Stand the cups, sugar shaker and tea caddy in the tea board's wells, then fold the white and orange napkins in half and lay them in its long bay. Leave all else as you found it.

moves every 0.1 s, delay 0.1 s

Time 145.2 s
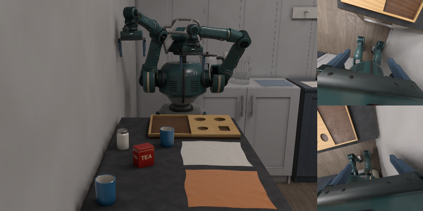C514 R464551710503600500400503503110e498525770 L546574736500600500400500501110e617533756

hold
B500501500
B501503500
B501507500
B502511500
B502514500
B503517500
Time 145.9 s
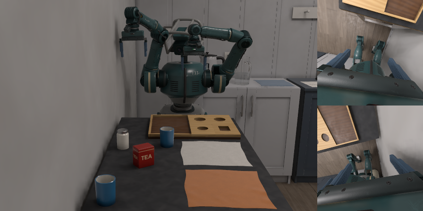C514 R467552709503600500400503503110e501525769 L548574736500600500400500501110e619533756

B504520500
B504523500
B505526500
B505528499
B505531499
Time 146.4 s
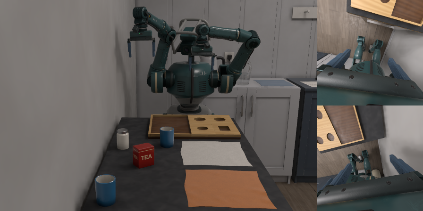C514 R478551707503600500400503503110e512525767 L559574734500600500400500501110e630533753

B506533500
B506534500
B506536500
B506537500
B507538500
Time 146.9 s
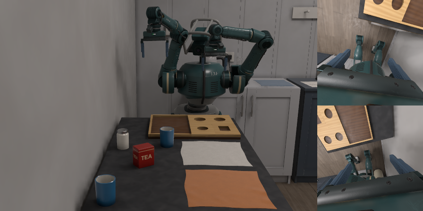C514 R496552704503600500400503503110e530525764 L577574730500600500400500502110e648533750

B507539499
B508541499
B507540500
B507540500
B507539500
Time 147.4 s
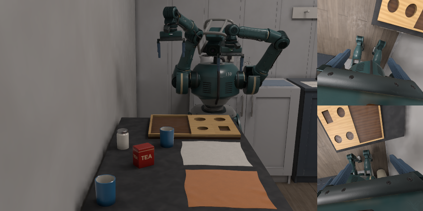C514 R517551700503600500400503503110e551525760 L598574726500600500400500502110e669533746

B507538499
B507538500
B506537500
B506535500
B506533499
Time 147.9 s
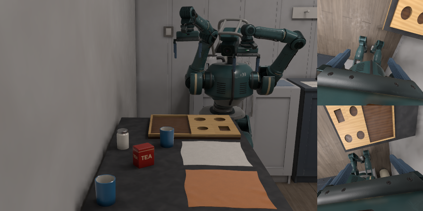C514 R537551696503600500400503503110e571525756 L618574722500600500400500502110e689533742

B506530499
B505528500
B504525500
B504522500
B504520500
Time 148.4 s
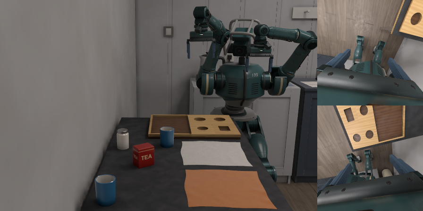C514 R553551693503600500400503503110e587525753 L634574719500600500400500502110e705533739

B503516500
B502513500
B501510500
B501507500
hold
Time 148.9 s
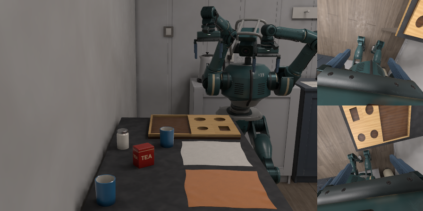C514 R561551692503600500400503503110e595525751 L642574718500600500400500502110e713533737

hold
hold
hold
hold
R500499500 L500499500
R500496500e500496500 L500496500e500496500
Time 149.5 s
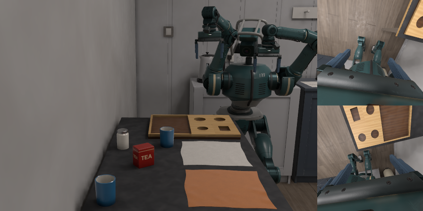C514 R561551691503600500400503503110e596525751 L643574717500600500400500502110e714533737

R500491500e500491500 L500491500e500491500
R500486500e500485500 L500486500e500485500
R500482500e500481500 L500482500e500481500
R500477500e500479500 L500477500e500479500
R500473500e498479499 L500473500e499478500
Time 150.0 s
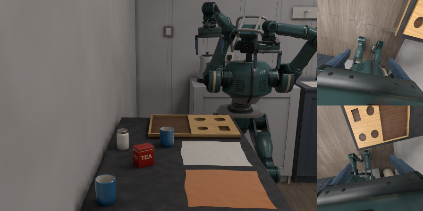C514 R561546691503600500400503503110e595520751 L643568717500600500400500502110e714527737

R500474500e498478499 L500474500e499478500
R500478500e499478500 L500477500e500478500
R500479500e500479500 L500479500e500479500
R500480500e501480500 L500481500e500479500
R500479500e501479500 L500480500e500479500
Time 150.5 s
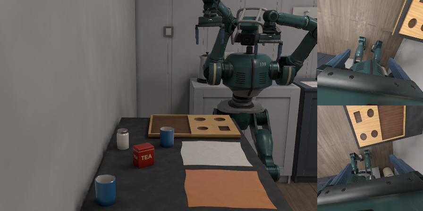C514 R561533691503600500400503503110e595508751 L643555717500600500400500502110e713515737

R500479500e500479500 L500479500e500479500
R500479500e500479500 L500479500e500479500
R500479500e500479500 L500479500e500479500
R500480500e501479500 L500480500e500479500
R500480500e500479500 L500479500e500479500
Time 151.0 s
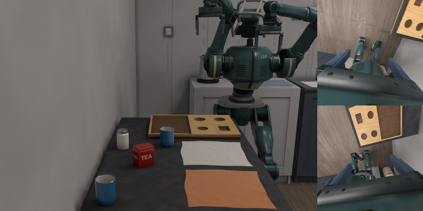C514 R561521691503600500400503503110e595497750 L643544717500600500400500502110e713504737

R500479500e500479500 L500479500e500479500
R500478500e500479500 L500479500e500479500
R500479500e500479500 L500480500e500479500
R500479500e500479500 L500479500e500479500
R500480500e500479500 L500479500e500479500
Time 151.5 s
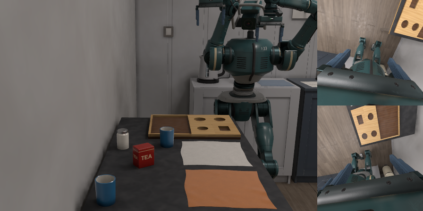C514 R561510691503600500400503503110e595486750 L643532717500600500400500502110e713493737

R500480500e500479500 L500480500e500479500
R500480500e500479500 L500480500e500479500
R500480500e501479500 L500480500e501479500
R500483500e502479501 L500483500e501480499
R500488500e503482502 L500488500e502483499
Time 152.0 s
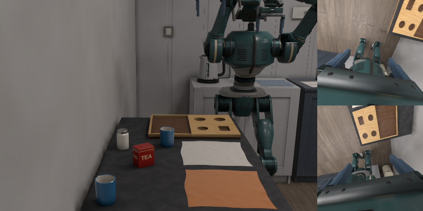C514 R561499691503600500400503503110e595475751 L643521717500600500400500502110e713481737

R500494500e502490501 L500494500e501491500
hold
hold
hold
R500499500
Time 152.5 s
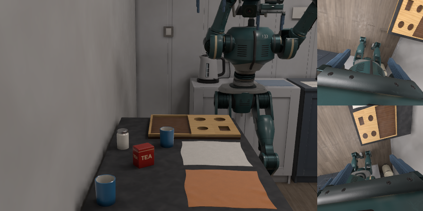C514 R561496691503600500400503503110e596470751 L643518717500600501400500502110e714477737

L500499500
R495502504502499500500
R484506514506498500500e499502495
R473511524510497499500e495501495
R464514532513496499500
R460515537515496499500e489500493
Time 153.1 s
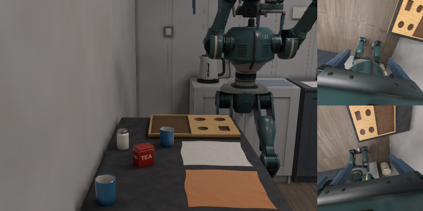C514 R555498697503600508400503501110e595470750 L643518717500600500400500502110e714477737

R460514540516496499500e488501491
R462513542518497499500
R463511544519498498500e487504488
R466509544519499498500
R471506542519501499500
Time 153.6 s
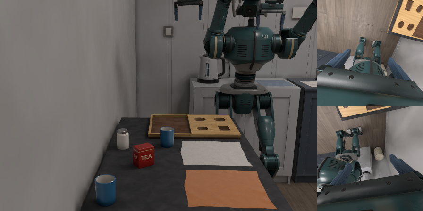C514 R536505716504594535400506496110e588471745 L643518717500600500400500502110e714477737

R477502542520502500500e493507485
R483499540520503499500
R490496537519505500500
R496492535519507500500
R503489533518509501500e504509486
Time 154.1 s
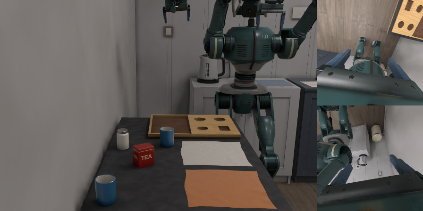C514 R523507740509574567400509503110e584473739 L643518717500600501400500502110e714477737

R511487528517510501500e511517476
R519485524517511502500e516527466
R525484519516512502500e517536461
R530483516514513503500e514543460
R535481512513514504500e510548461
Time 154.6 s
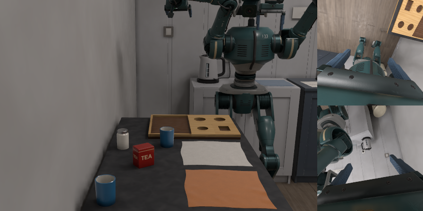C514 R529500755522551583403502524110e590484726 L643518717500600500400500502110e714477737

R541481508512515505500e505552463
R546482503511515506500e500556466
R550483498510515507500e493558470
R553485493508516507500e486556476
R556489489506516508500e478552481
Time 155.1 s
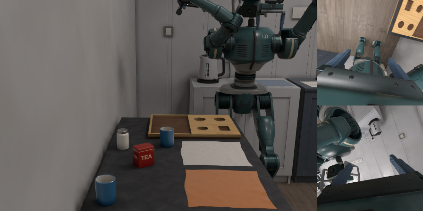C514 R552490759540538584413485548110e592511708 L643518717500600500400500502110e714477737

R555495484504515510500e472548486
R553500479502514511500e462542491
R550507474499513512500e451537496
R546515469496511513500e436528503
R538524465493509514500e425516512
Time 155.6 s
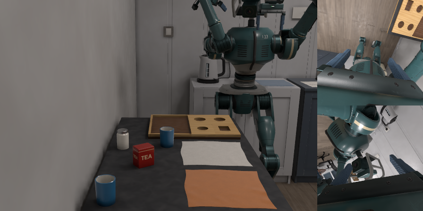C514 R581488750553544573433468568110e575535701 L643518717500600500400500502110e714477737

R529532463490506514500e420501522
R519536464489503513500e424487530
R512538466488502513500e436475534
R505541466487501512500e448469536
R499544466486499512500e462470533
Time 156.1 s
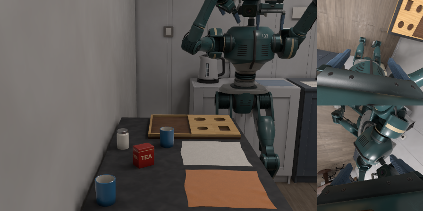C514 R596505732544568559448467578110e538534711 L642518717500600500400500502110e714476737

R493545467486497512500e475474526
R490546468485496512500e483484519
R487548468485496511500e489491513
R485548469485495511500e491496510
R482548470484494512500e491495511
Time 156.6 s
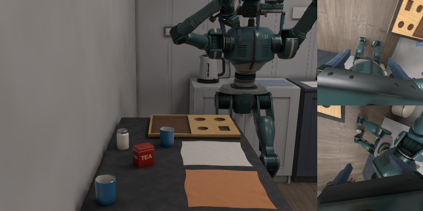C514 R593530715525588540449477583110e525524723 L643518717500600500400500502110e714477737

R480547471484493511500e490494513
R478546472485493510500e489493515
R477547472485492511500e490494514
R476547473485492511500e491503510
R475548474485491510500e491513507
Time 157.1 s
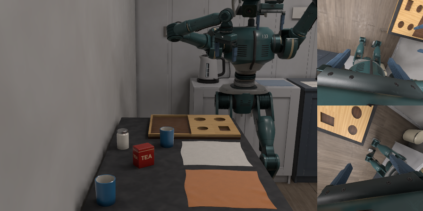C514 R583556700503599516441489580110e520521729 L643518717500600500400500502110e714477737

R474547475486491509500e490517507
R473546475486491509500e490518508
R474543477487492509500e490517509
R477538480488492508500
R482530484490494506500
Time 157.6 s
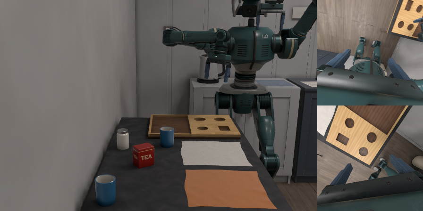C514 R571579687487599492430497572110e515529733 L643518717500600500400500502110e714477737

R487521488493496504500
R494511494496498502500
hold
R500500500
hold
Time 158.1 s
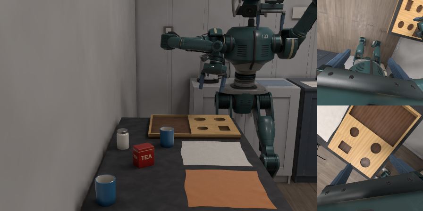C514 R564591681481596478425500566110e513533735 L643518717500600500400500502110e714477737

hold
B501501498
B502503496
B503505492
B505507489
B507509486
B508511484
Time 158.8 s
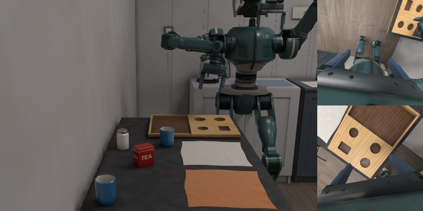C514 R563591681480596478426500567110e513533737 L643518716500600500400500504110e714477734

B509513481
B510515478
B512517475
B513519472
B515520469
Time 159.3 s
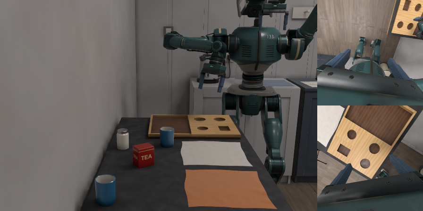C514 R562591681479596480431500573110e517533740 L644518710500600500401500511110e717477723

B516522466
B517524464
B518525462
B519527459
B520528457
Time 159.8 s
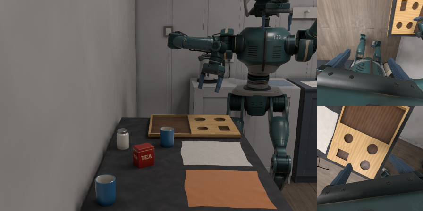C514 R561591682477596483441500581110e523533747 L646518700500600500403500524110e719477703

B522530455
B523530454
B524532451
B524533449
B525535447
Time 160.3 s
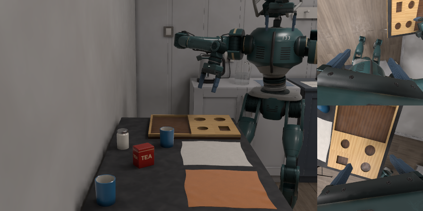C514 R559591683474596486454500589110e532533753 L646518688500600500408500538110e719477678

B526535446
B527535445
B528537443
B528538442
B529539441
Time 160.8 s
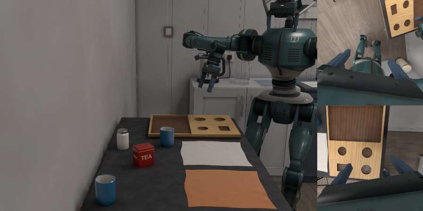C514 R557591686472596492475500597110e545533759 L643518671500600500418500558110e712477647

B530539440
B530539440
B529539440
B530540438
B530540438
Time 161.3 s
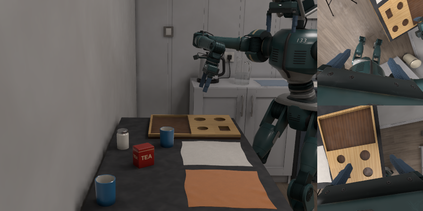C514 R555591688471596499497500600110e560533763 L636518655501600500433500575110e698477616

B531540438
B531540438
B530540439
B529539440
B529539440
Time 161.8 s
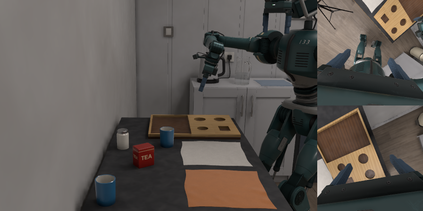C514 R554591691471596505520500598110e576533763 L625518640501600500452500588110e677477588

B529538441
B529538441
B529538441
B528537443
B527536444
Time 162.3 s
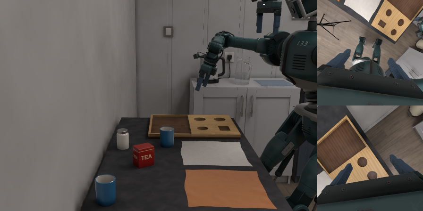C514 R554591694473596512541500591110e591533759 L612518629501600500473500596110e651477567

B526536445
B525534448
B525534449
B524532451
B523531452
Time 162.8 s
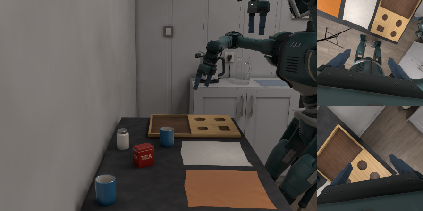C514 R554591697476596517558500581110e603533753 L598518622500600500492500600110e624477553

B522530454
B520528457
B520527459
B518525462
B517524464
